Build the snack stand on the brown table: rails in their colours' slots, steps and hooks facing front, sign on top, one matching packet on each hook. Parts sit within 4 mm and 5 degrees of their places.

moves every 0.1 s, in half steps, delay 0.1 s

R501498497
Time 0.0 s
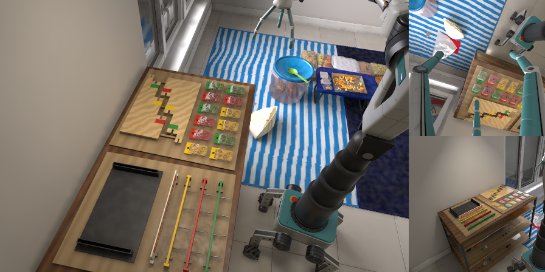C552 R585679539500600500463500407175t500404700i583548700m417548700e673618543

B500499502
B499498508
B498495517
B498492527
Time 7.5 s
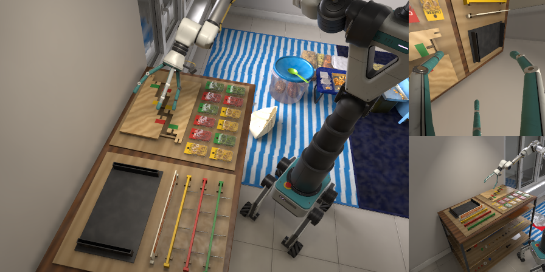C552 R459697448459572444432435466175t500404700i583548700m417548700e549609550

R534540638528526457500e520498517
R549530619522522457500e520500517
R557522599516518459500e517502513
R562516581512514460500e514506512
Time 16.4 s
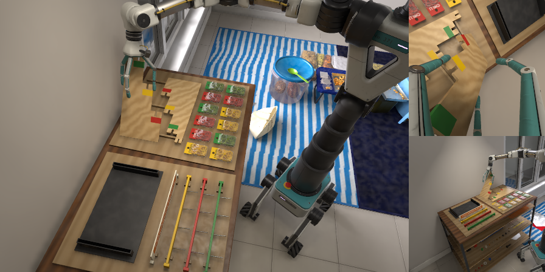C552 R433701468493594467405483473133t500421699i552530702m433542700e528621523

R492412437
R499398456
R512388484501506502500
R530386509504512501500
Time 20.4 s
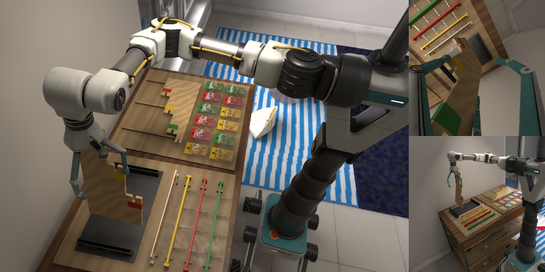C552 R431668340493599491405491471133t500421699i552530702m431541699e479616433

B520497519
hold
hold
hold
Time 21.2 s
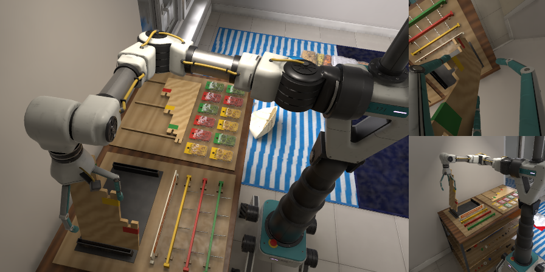C552 R432667325493599490406490467133t500421699i552530702m431541699e472616415

hold
hold
hold
R503484503e502478499
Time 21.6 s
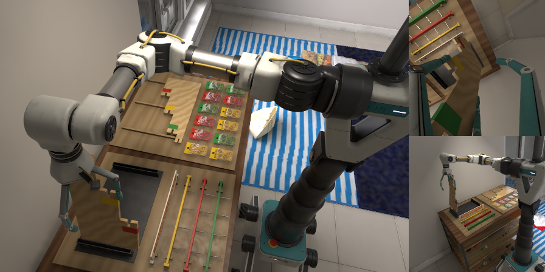C552 R431667325493599490406490467133t500421699i552530702m431541699e472616415

R503470503e501448504
R503450503e504420505
R505434503e504398505
R505422503e503394503
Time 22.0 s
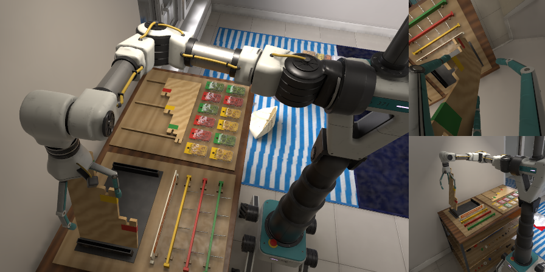C552 R431663325493599490406490467133t500421699i552530702m431541699e472610416

R504414501e503394501
R504418501e503400501
R504424501e504404499
R504438501e504412501
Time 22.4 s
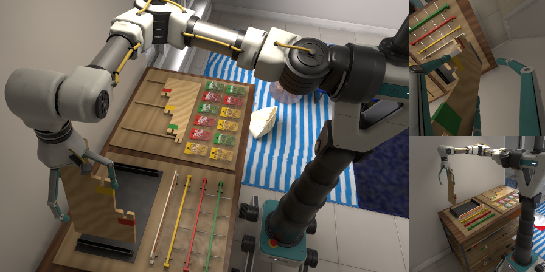C552 R431651325493599490406490467133t500421699i552530702m431541699e473594416

R503452501e504416501
Re504436501
hold
hold
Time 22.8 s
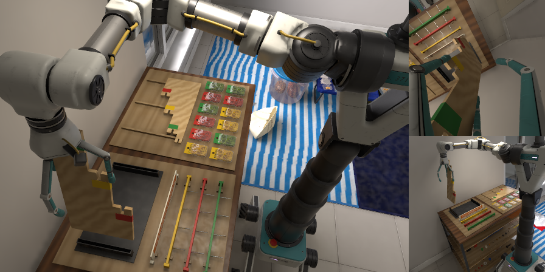C552 R431644325493599490406490467133t500421699i552530702m431541699e474580417

hold
Rm514485502
hold
R505494503
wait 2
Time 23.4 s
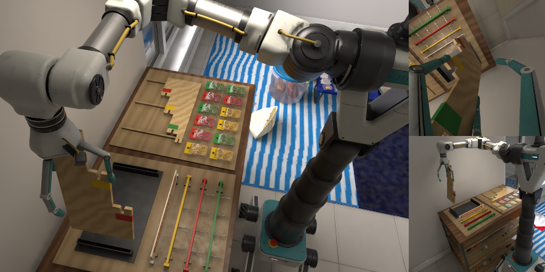C552 R431644325493599490406490467133t500421699i552530702m432541699e474578417

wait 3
R499508503
R493526504
R482560508501502502500
R472588511
R464610512503502501500
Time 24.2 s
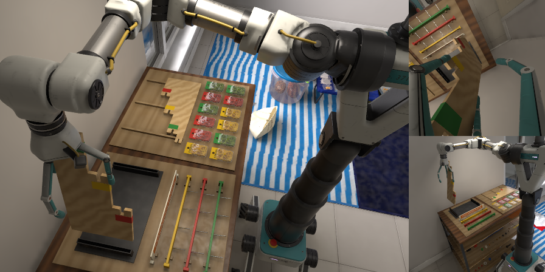C552 R430648325493599490406490467133t500421699i552530702m432541699e474578417

R462620512503502501500
R468616510
R478604509
R490582507
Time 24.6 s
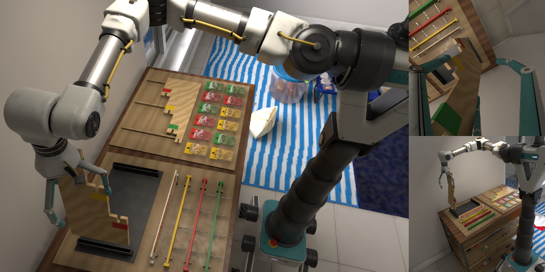C552 R424666327493599491406490468133t500421699i552530702m432541699e473580414

R497560505
R501534504
R504516501
hold
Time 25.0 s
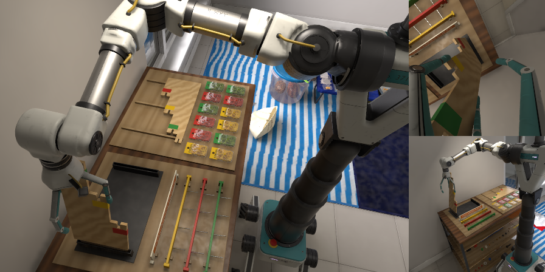C552 R422678327492599491406490468133t500421699i552530702m432541699e472582412

R504496501
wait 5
R503494503
hold
hold
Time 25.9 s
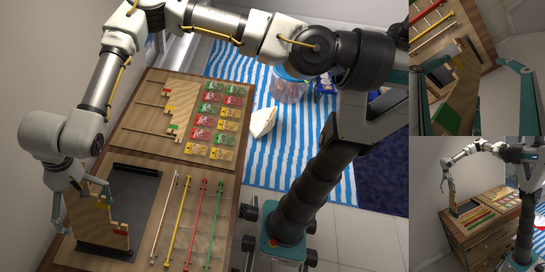C552 R422679327492599491406490468133t500421699i552530702m432541699e472582412

R503502501501502502500
R503508501503502501500
R503514501
R504514499
R504512492504500499500
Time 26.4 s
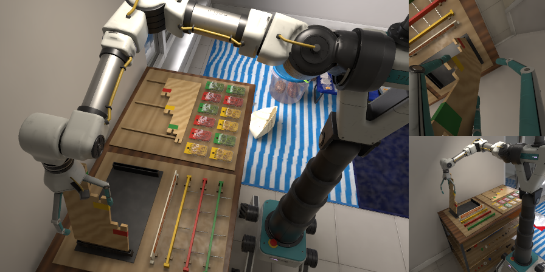C552 R422681327492599492406490469133t500421699i552530702m432541699e472582411

R503510482508502499500
R503508472514502498500
R502506461518502496500
R501504458520502496500
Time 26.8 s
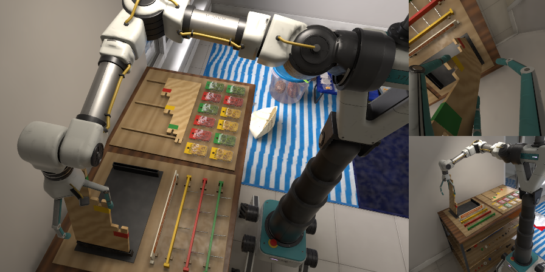C552 R422683325492600495405491469133t500421699i552530702m432541699e470586408

R499502458520500496500
R497506463518500496500
R491510467515500495500
R489514472513502494500
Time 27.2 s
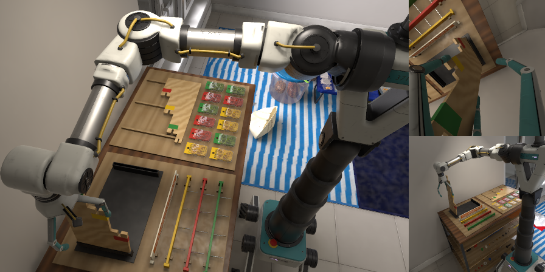C552 R421685319495600506405497469133t500421700i552530702m432541699e468596397

R486518477513502494500
R486520482510500493500
R486522483508500493500
R487522487506500494500
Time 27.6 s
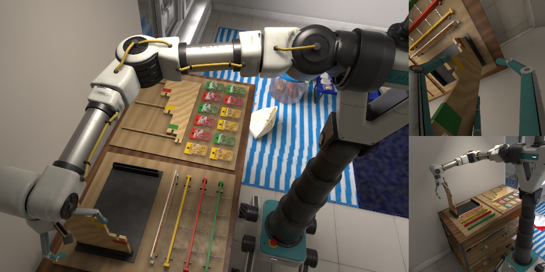C552 R419688315499599513405503469133t500421700i552530702m432541699e468604386

R492520488507500496500
R497520490506500498500
R501518491506500500500
hold
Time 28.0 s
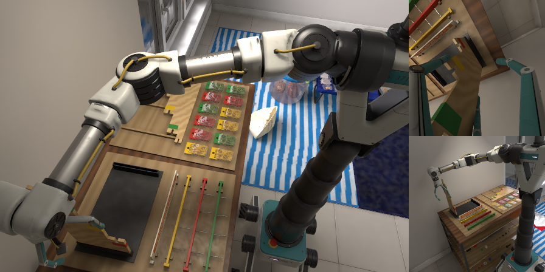C552 R417692313502599516405507469133t500421700i552530702m432541699e469609378

R501502497
hold
hold
hold
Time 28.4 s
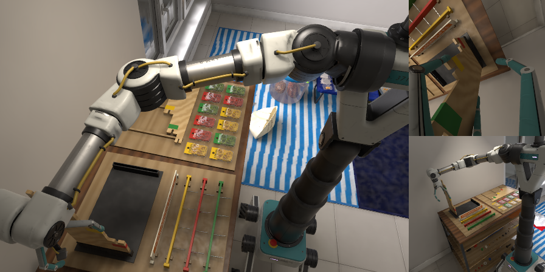C552 R417694312502598518405507469133t500421699i552530702m432541700e469611375

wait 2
R505496503t500506501m507492502
Rt500499500m500501500
Ri501501500m499500500
Rt500498500i502501500m499500500
Rt500498500i503502500m498500500
Rt500497500i503502500m498501500
Rt500492500i514508499m492503500
Rt500490500i521512499m490504500
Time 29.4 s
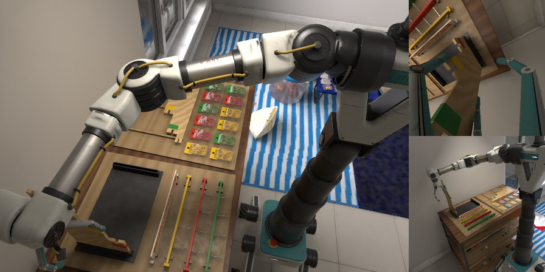C552 R417694312502598518405507469140t500418699i555532702m429543699e469611375

Rt500494500i519511498m493502500
Ri511506498m499499500
Rm502498500
hold
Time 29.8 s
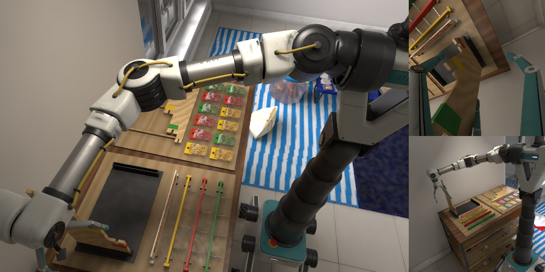C552 R417694312502598518405507469168t500409699i576544700m420546699e469611375

hold
hold
R501492489
R502486472
